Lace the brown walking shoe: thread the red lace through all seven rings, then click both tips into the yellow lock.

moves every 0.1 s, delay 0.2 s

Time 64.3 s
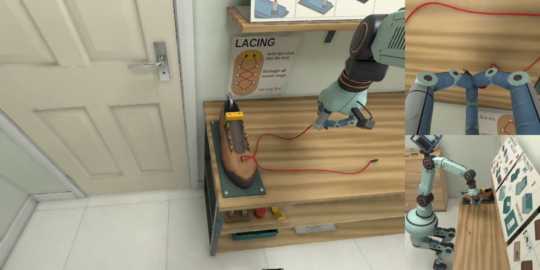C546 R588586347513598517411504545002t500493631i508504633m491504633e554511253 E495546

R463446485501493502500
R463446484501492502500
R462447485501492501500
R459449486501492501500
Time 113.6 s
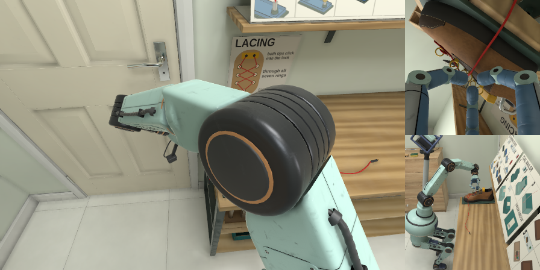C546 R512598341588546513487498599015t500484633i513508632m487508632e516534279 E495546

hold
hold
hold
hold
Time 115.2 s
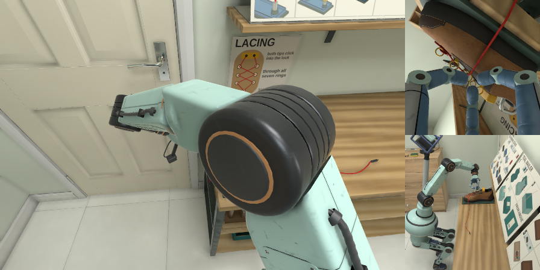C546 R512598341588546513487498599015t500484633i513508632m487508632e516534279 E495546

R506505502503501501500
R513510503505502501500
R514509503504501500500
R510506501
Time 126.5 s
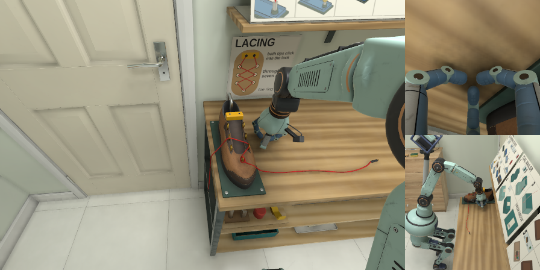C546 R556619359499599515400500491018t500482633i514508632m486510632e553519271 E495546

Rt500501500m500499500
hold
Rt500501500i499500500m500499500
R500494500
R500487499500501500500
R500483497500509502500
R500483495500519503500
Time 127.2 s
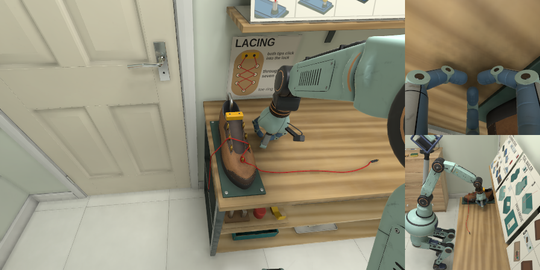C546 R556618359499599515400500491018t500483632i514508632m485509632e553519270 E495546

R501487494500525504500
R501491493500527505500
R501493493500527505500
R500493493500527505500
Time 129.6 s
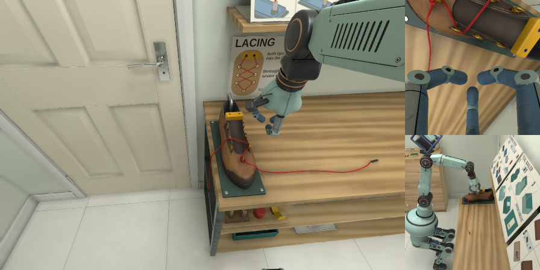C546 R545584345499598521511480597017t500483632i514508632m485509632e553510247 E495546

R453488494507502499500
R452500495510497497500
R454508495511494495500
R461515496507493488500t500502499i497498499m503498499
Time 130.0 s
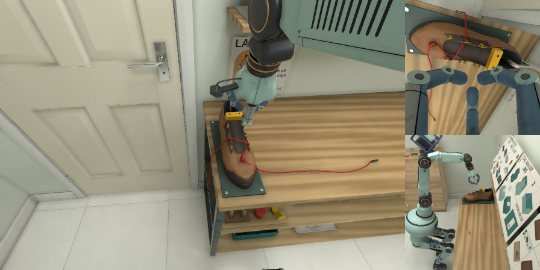C546 R526575342501596529518471594017t500483632i514508632m485509632e554509242 E495546

R468519498501494481500t500499500i500500501m499500500
R480519500496497476500t500502499i497499499m502498499
R490518501494500474500t500500501i501501501m500500501
R497518501492501473500
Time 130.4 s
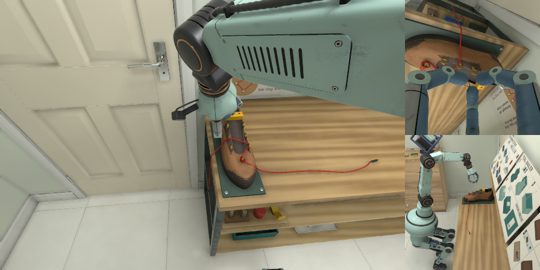C546 R511581341518591536502463593015t500484632i513507632m486508632e553510247 E495546

R499518501491501473500
R499518501491501473500
R500519500491502472500
R500519501491502473500
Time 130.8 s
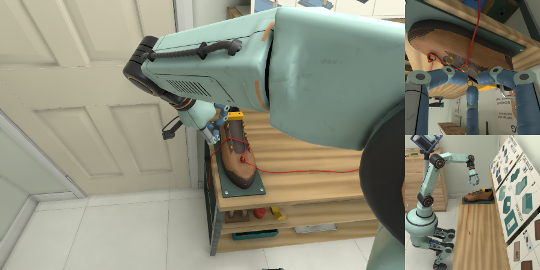C546 R510589341554580526491476597015t500484633i513508633m486508633e538516262 E495546

R500518501491501474500
R500515500493501478500
R500512500495501483500
R501507500497501490500
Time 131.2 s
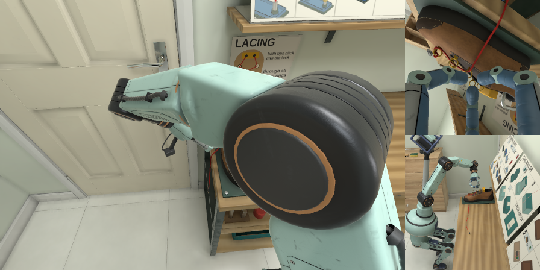C546 R511596341581556515486493599016t500484633i514508633m486508633e522528275 E495546

hold
hold
hold
R506506502505502501500
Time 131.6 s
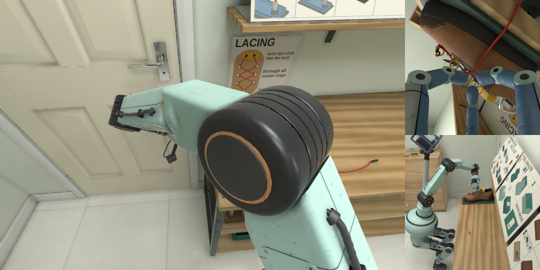C546 R511598341588546513487498599016t500484633i514508633m486508633e516534279 E495546

R512510504509504502500
R514509503507503501500
R510506502
R506503501501500500500
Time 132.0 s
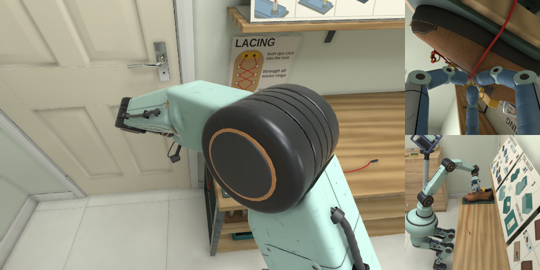C546 R515601342588546513490490599016t500484633i514508633m486508633e517534279 E495546

hold
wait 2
R500500500
R502501500
R503502501
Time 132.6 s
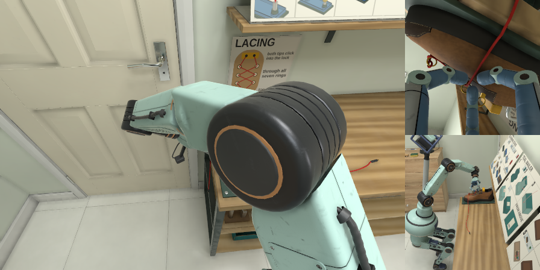C546 R517602342588546514491489599016t500484633i514508633m486508633e519533280 E495546

R504502501
R504502500
R504502500
R500500500
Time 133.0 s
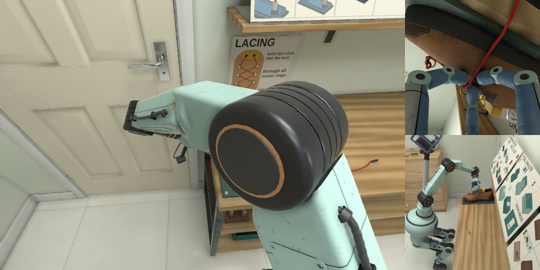C546 R518602342588546514491489599016t500484633i514508633m486508633e519533280 E495546

hold
Rm499500500
hold
hold
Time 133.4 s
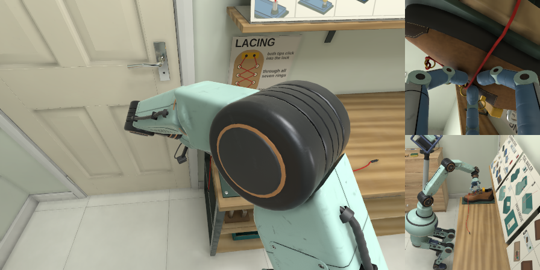C546 R518603342588546514491489599016t500484633i514508633m487508632e519533280 E495546

hold
Rt500502500i499499500m500500501
Rt500505500i496497500m504498501
Rt500505500
Rt500505500i495497500m504497500
Rt500505500i495497500m505497500
Rt500505500i495497500m505497500
Rt500505500i495497500m505498500
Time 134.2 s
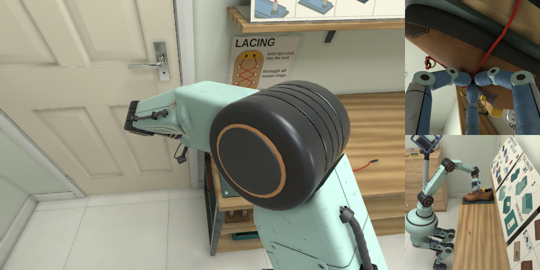C546 R518602342588546514491489599007t500489633i510506633m489506633e519533280 E495546

Rt500506499i495497499m506498499
Rt500504499i495497499m506497499
R502501500t500501498i496498499m507497498
R502501500t500504497i496497497m505498496
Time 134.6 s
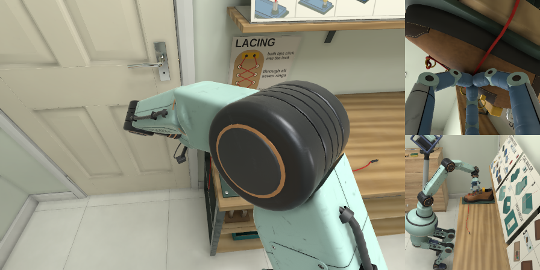C546 R518602342588546514491488599001t500493634i507504634m492504634e519533280 E495546

R502501500t500507495i493496494m508496493
R501501500t500508495i492495494m508496493
hold
hold
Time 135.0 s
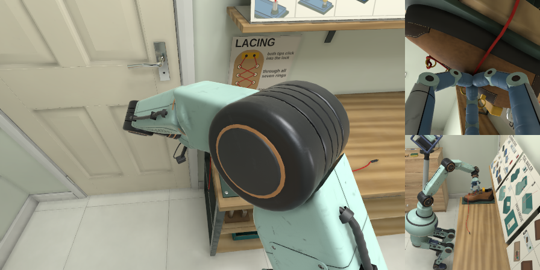C546 R518602342588546514491488599000t500493634i507504634m492504634e519533280 E495546

hold
hold
R497497500
R494494500
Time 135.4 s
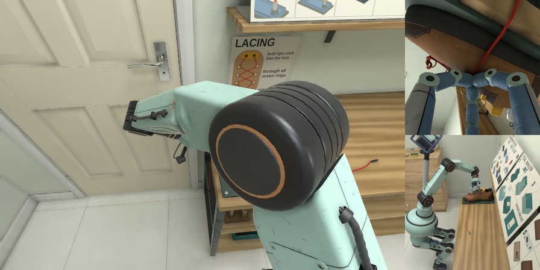C546 R518602342588546514491489599000t500493634i507505634m493504634e519533280 E495546

R491490499t500506496i494496495m506496495
R489487498t500505497i495497497m505497496
R487483498
R485480498
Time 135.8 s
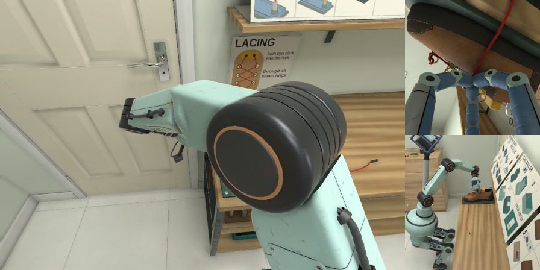C546 R515600342588546514491489599000t500494634i507505634m493504634e518533279 E495546

R487481498
R492486499i496497497m506497496
R496493500t500505496i495496496m506496495
R499498500500500500500m507496495
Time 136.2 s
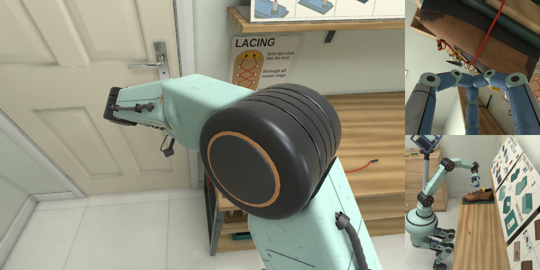C546 R510592341588546514491489599000t500494634i506504634m493504634e517533278 E495546

R500500500i495495495
Rt500506495i494495494m508495494
Ri494495495
Rt500504497i497497497m505497496
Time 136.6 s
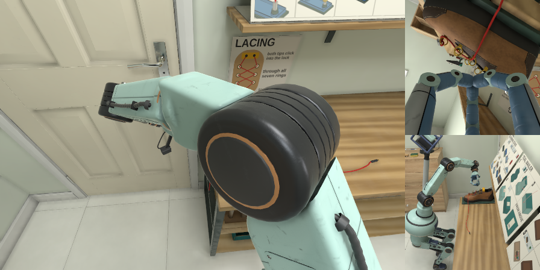C546 R509590341587546514491489599000t500494634i506505634m493504634e516533278 E495546

hold
Rt500503497i497498497
hold
Rt500502498i498498498m504498497
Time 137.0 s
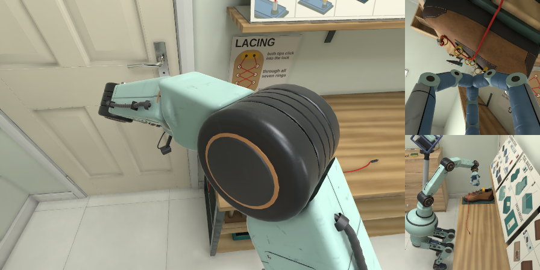C546 R509590341588546514491489599000t500494634i506505633m493504634e516533278 E495546

Rt500496499i503501499m499501498
Rt500491500i507504500m495504499
Rt500490500i508504500m493504500
Rt500493499m494503500
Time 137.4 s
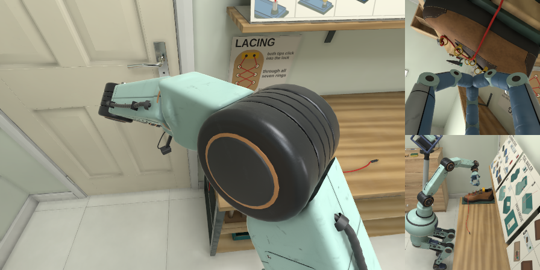C546 R509590341588546514491489599000t500493633i507505633m493504633e516533278 E495546

Rt500497499
Ri501500500
Rt500501500
hold
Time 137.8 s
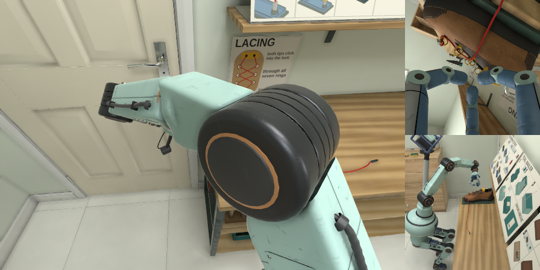C546 R509590341588546514491489599016t500483632i514509633m486508633e516533278 E495546

hold
R501510500498499500500
R501521500495498499500
R501525500494497499500
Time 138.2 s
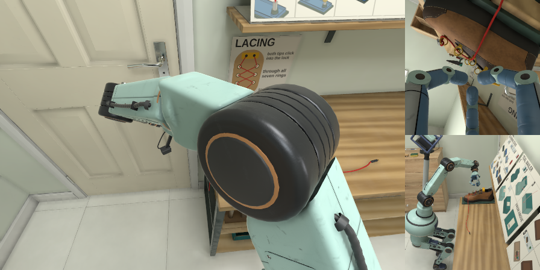C546 R509590341588546514491489599016t500484632i514508633m486508632e516533278 E495546

R501523500494497499500
R501514499
R500505500
hold
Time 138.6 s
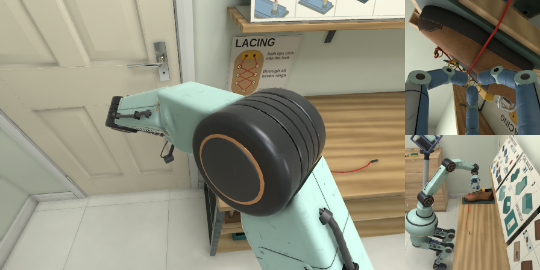C546 R509600341588546513487497599016t500484632i514508633m486508632e515536280 E495546

hold
R509504501
R516508502501500501500
R517508502
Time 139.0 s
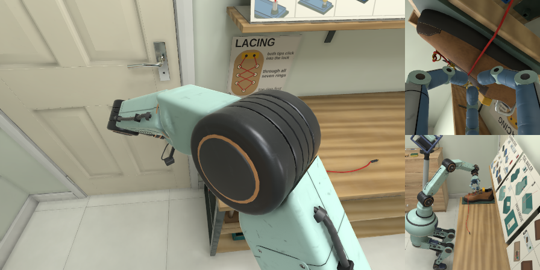C546 R510601341588546513486497599016t500484632i514508633m486508632e514536280 E495546

R512506502
R506503501
hold
R500500500
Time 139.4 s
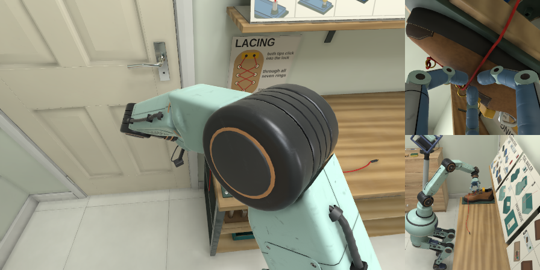C546 R516604342587547514486496599016t500484632i514508633m486508632e518534280 E495546

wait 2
R501501500
R503502500
R504502501
R504502501
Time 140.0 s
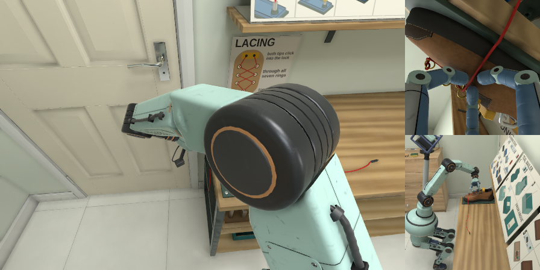C546 R516605342587547514486496599016t500484632i514508633m486508632e518534280 E495546

R500500500
Rm500501502
hold
hold
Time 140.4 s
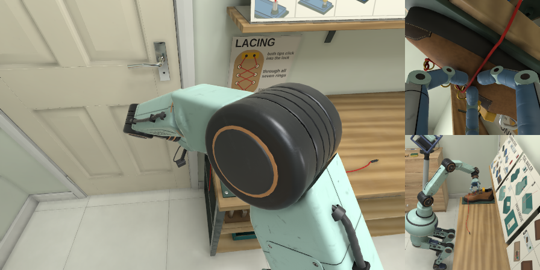C546 R517605342587547514486496599016t500484632i514508633m486508632e518534280 E495546

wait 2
Rt500502500i498498500m502499501
Rt500505500i495497500m504498500
Rm504498500
Rt500504500i495497500m504498500
Rt500504500i495497499m504498500
Rt500504500i495497499m504498500
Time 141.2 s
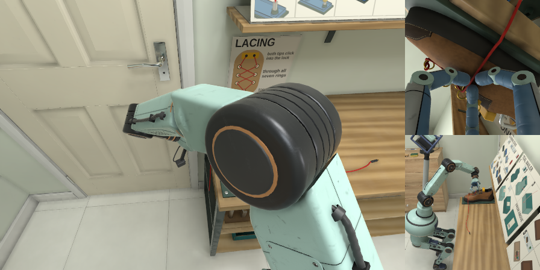C546 R517605342587547514486496599009t500488632i511506633m489506632e518534280 E495546

Rt500504500i495497499m504498500
Rt500505500i496498500m504498501
Rt500505500i495497500
Rt500501499i494497499m504497500
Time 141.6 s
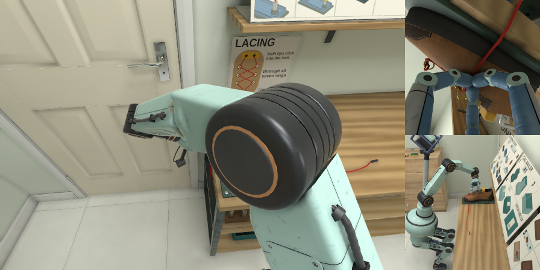C546 R517605342587547514486496599000t500492633i507504633m493504632e518534280 E495546

Rt500503497i496498497m503498498
Rt500506495i493496494m506496495
Rt500508495i492495493m507496494
Ri492495493
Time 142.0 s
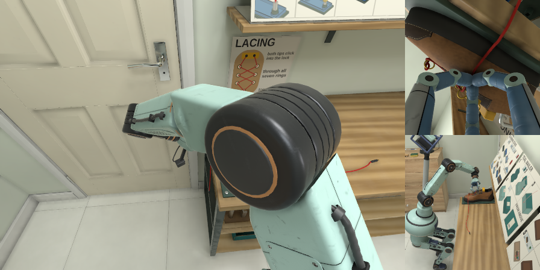C546 R517605342587547514486496599000t500492635i506503635m494503634e518534280 E495546

R501500500
hold
hold
hold
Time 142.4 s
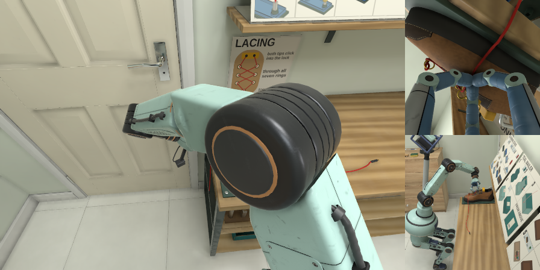C546 R517605342587547514486496599000t500493634i506504635m494504633e518534280 E495546

hold
R497497500
R494494499
R491491499i493495494m506496496
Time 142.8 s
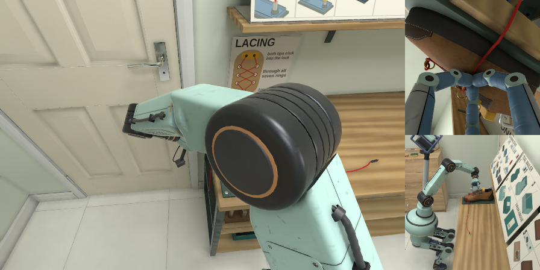C546 R517605342587547514486496599000t500493634i506504635m494504633e518534280 E495546

R489487499t500505497i494496496m505497497
R487483498
R486479497
R487481498
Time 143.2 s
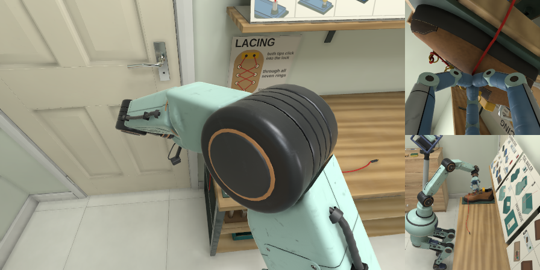C546 R513601341587547514486496599000t500493634i506504635m494504634e517534279 E495546

R490486499t500505496i494496495
R495493500t500505497i494496495m505497496
R499498500t500506496i493496494m506496495
Rm507496495
